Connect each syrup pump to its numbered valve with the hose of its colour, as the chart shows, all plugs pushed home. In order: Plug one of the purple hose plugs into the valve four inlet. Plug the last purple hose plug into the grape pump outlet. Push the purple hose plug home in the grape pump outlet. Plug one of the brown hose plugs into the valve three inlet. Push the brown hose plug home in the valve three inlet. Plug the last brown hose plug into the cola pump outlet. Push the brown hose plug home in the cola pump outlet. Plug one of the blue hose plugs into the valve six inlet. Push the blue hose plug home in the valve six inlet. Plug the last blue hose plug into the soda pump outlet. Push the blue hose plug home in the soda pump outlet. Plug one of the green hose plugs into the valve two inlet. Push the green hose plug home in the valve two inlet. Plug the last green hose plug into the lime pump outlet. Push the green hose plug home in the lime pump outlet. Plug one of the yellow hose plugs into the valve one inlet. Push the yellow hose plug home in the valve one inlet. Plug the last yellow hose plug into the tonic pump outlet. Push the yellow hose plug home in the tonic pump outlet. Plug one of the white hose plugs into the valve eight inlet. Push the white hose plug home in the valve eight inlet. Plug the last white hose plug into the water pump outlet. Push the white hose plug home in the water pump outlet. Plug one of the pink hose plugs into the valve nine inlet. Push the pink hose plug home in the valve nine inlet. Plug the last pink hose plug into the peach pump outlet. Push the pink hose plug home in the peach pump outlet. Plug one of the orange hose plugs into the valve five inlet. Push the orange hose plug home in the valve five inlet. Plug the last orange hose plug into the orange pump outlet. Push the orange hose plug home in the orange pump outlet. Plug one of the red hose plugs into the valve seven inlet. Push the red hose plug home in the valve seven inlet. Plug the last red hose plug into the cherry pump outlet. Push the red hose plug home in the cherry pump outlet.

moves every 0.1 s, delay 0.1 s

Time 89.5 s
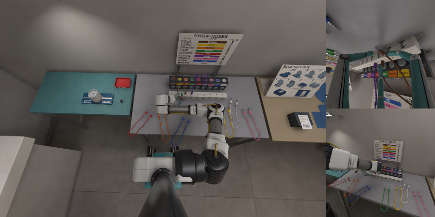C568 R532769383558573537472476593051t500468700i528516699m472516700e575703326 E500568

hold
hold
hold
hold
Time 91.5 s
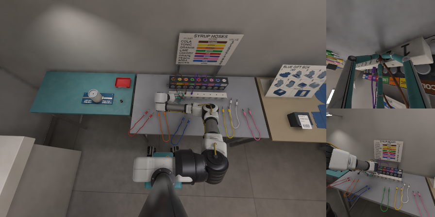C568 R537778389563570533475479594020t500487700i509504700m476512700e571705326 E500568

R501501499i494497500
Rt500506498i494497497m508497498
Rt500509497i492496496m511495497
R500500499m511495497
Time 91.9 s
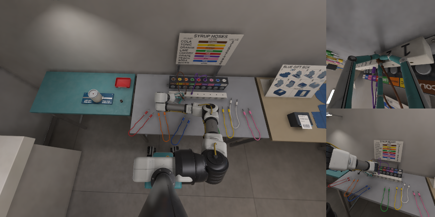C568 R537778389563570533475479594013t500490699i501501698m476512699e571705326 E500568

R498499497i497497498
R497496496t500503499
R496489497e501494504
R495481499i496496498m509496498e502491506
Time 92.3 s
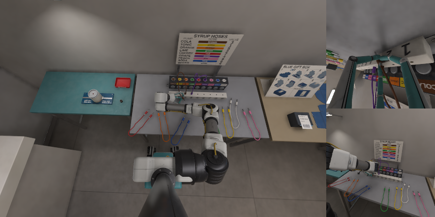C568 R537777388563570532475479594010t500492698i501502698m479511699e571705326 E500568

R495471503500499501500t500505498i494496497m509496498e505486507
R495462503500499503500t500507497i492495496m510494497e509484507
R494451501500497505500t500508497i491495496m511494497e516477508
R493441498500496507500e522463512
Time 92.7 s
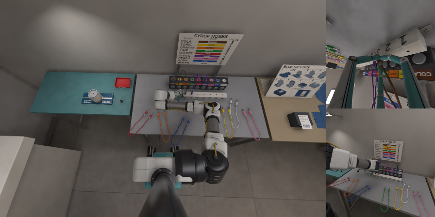C568 R535768389561572533474479594008t500492698i501501698m481511698e573701328 E500568

R492434494500494509500e529446515
R491430491500493511500i490494496m511493497e531433516
R491429488500493512500t500509497i488493495m513492496e534425512
R492429486500492513500t500511496i487492494m515491495e534420506
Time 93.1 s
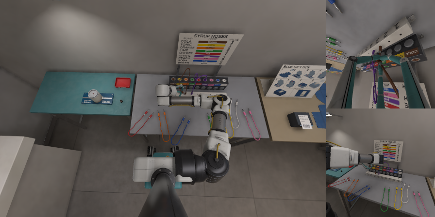C568 R532747388550578538470475592008t500492698i501501698m481510698e581686332 E500568

R492428486500491514500t500512496i486492493m516491495e534418499
R492429487500491515500
R491429492500491516500m515490495e536434484
R491433501500490517500e534449480
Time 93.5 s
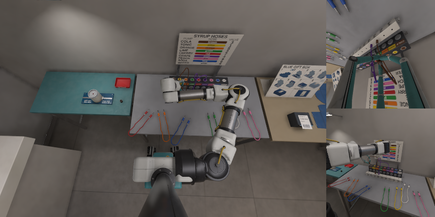C568 R529724384533584543465469588007t500493698i501501698m482511699e592660333 E500568

R491442522500490517500
R491455540500490516500t500509497i489493495m513492496
R492468556501490516500t500507498i492495496m510494497e513502491
R493477564502490516500i491494495m511493496
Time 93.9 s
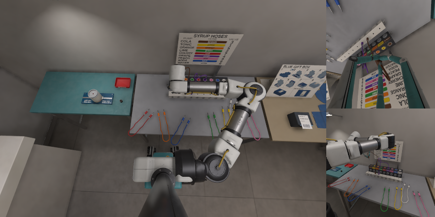C568 R524706393511589545462462584007t500493698i501501698m481510699e601647328 E500568

R494482567502490515500t500509497i489493495m513492496
R495489565502491514500t500511496i487492494m515492495
R496508556502491513500i486492493m517492494
R497531544503492512500t500513496i486491493m518492494
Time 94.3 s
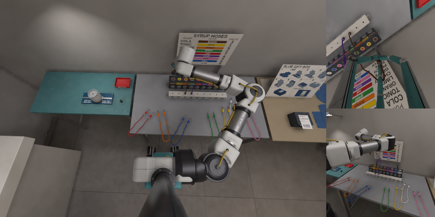C568 R521701414491588546460455580007t500493698i500501698m481509699e601649328 E500568

R499552526503493511500e509533493
R501562512503495509500
R501565502502496506500t500512495i485490493m518491494
R500563498
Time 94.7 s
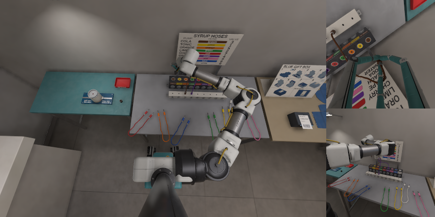C568 R520718423477586546460448576007t500493698i500502698m481510699e602658327 E500568

R499556498t500508497i490493495m512494496
R498548498
R498537498i490493495
R498526499
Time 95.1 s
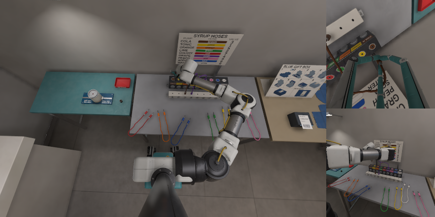C568 R519738423475585546460447575007t500493698i501502698m481510699e602670325 E500568

R499515499
Re500502499
hold
hold
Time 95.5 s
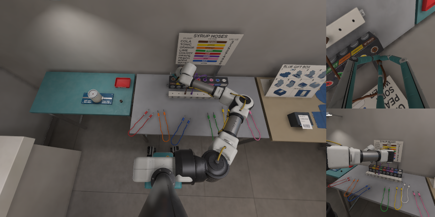C568 R520742423475585547460447575007t500493698i501502698m481510699e602673324 E500568

hold
R499499499500502500500
R497499498500508500500
R495498497500516500500
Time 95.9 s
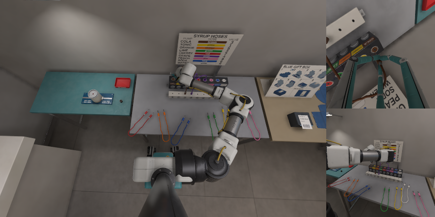C568 R520742424476585547461447575007t500493698i501502698m481510699e602673324 E500568

R494498497500521500500
R493498498500524500500
R494499498501525499500e482507510
R493499498501524499500e481504511
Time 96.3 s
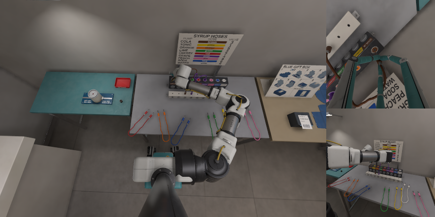C568 R519742423487585551480447583007t500493698i501502698m481510699e598675326 E500568

R495498499501517499500e486503508
R497498499500510500500t500509497m513493496
Rt500508497m512494496
R500499498500501500500
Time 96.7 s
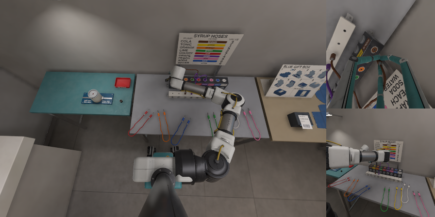C568 R519742423497585553495447585007t500493698i501502698m481510699e593676329 E500568

hold
R499499499
R498499499500504500500
R496499500500512500500
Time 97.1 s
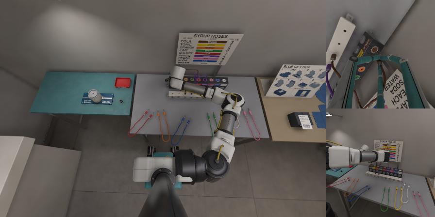C568 R519742423497585553496447585007t500493698i501502698m481510699e593676329 E500568

R494498500500519500500
R493498500500523499500
R493498500500525499500
R493498500500525499500e468503513
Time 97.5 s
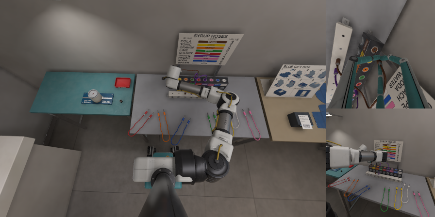C568 R518742423510585552516447584007t500493698i501502698m481510699e585678333 E500568

R494498500501521500500
R496498499501513500500
hold
hold
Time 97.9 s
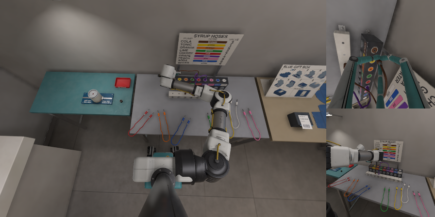C568 R518742423519585549531447579007t500493698i501502698m481510699e579679335 E500568

hold
hold
R498502503496500498500
R497504507493500496500
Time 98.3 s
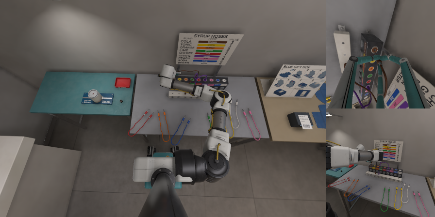C568 R518742424520585548531448579007t500493698i501502698m481510699e578679335 E500568

R495506510490500495500
R494507509490500495500
R495507505492500497500
R497506502
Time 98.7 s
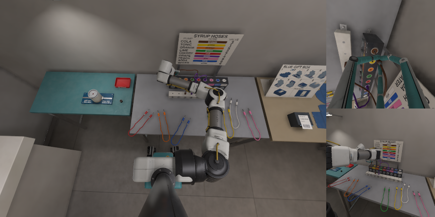C568 R517745426524589540529454584007t500493698i501502698m481510699e571678338 E500568

R499505499
R499505499
R499504499
R499502499
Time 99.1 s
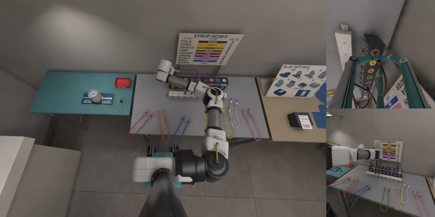C568 R517747426524589538529456585007t500493698i501502698m481510699e568678339 E500568

hold
hold
hold
hold
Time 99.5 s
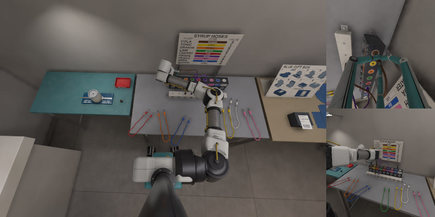C568 R517747426524589538529456585007t500493698i501502698m481510699e568678338 E500568

R499502499t500510496i488492494m515493495
R499505498m516492495
R499508498t500511496i487491494
R499509498
Rt500512496i485490493m518490494
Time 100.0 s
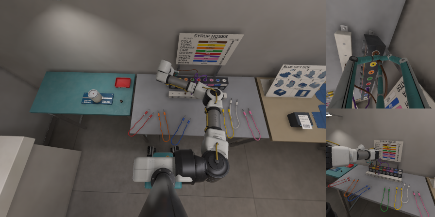C568 R517749426524589538529456585007t500494698i500502698m481510699e568679338 E500568

Rt500513495i483488491m520488493
Rt500515494i481487490m522487492
R500501499
hold
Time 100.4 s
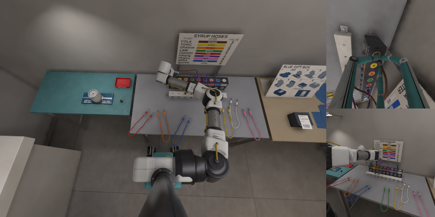C568 R517750426525589538529456585007t500494698i500502698m481510699e568680338 E500568

Ri482487490
Rt500508497i491493495m511494496
R499500499t500499500i500500501m500500501
R499499499i501500500m499500500
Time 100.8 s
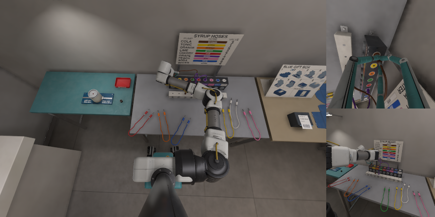C568 R517750426525589538529456585008t500494698i500503698m480511699e568680338 E500568

Rt500498500i501500500m499500500
R500498499498500502500t500498499i502501499m499501499
R502497500494500505500t500498500i502501500m498501500
R505496501490501509500t500490501i513506501m493504500e503491502
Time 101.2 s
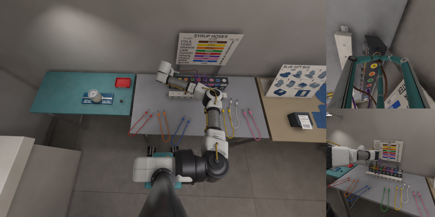C568 R517751426523591535530459586013t500491698i503504698m478512699e568680338 E500568

R506495501488501511500t500489501i515507501m494504500
R507495501487501511500t500491501i512506501m497502500
R507496500487501511500i506502500m501500500
R505496500489501509500m503499500
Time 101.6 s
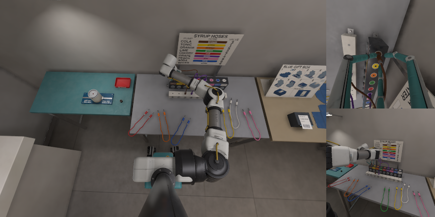C568 R519750426513596524534473590035t500479699i517511699m473515699e569677339 E500568

Ri501500500m504498500
R500498499497500503500t500499500m504498500
Rm504498500
Rm504498500
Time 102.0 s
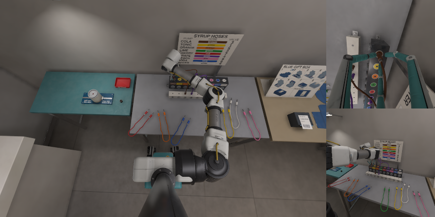C568 R519750425507599516537483592033t500478699i519511699m477513699e568676339 E500568

hold
hold
Rt500502500i498499500
Rt500504500i496498500m503498500
Rt500504500i496498500
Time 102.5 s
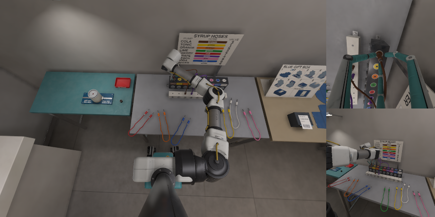C568 R519750426506599516537483592029t500479699i518510699m481511699e568676339 E500568

Rt500504500i496498500m503498500
Rt500504500i496498500m503498500
Rt500504500i496498500m503498500
Rt500504500i496498500m503498500
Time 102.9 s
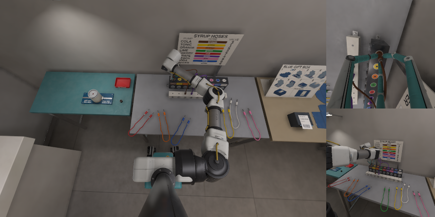C568 R519750426506599516537483592017t500486699i512507699m486508699e568676339 E500568

Rt500504500i496498500m503498500
Rt500499500i496497500m503498500
Rt500499500i500499500m504498501
R500499499t500508497i491494496m508496497
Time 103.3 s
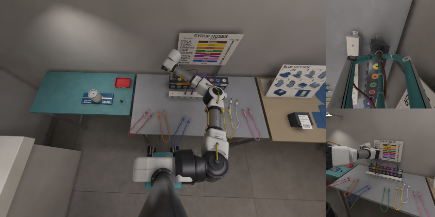C568 R519750426506599516537483592014t500486700i510506700m487506699e568676339 E500568

Rt500521492i476486488m522488489
Rt500525490i470483484m528485485
Ri471483485
Rm526485487
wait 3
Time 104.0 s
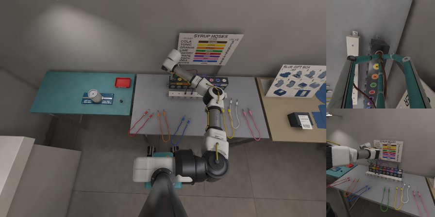C568 R519750425506599516537483592009t500489698i508506699m490506699e569676339 E500568

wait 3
R499502498t500524490i470482484m528483485
R499506498t500527489i467480482m532481483
R499510498t500530487i463478478m535479480
R499514498t500531486i462476477m537478478
R499518498
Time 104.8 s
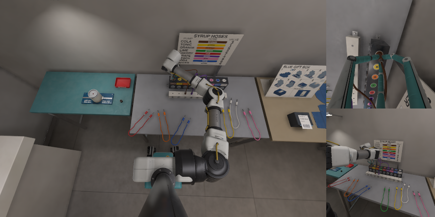C568 R519751426506598516537482591009t500490697i507507699m490507698e568677340 E500568

R500520498
R500519498
hold
R500509498
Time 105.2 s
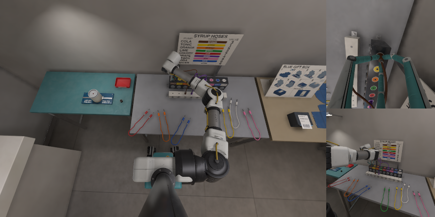C568 R519754427506598516536482591008t500491697i507507699m490507698e568678340 E500568

hold
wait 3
R499504499t500528488i464476478m535478480
R499500499t500515493i478484487m522485488
R499498499t500493500i503498498m499499498
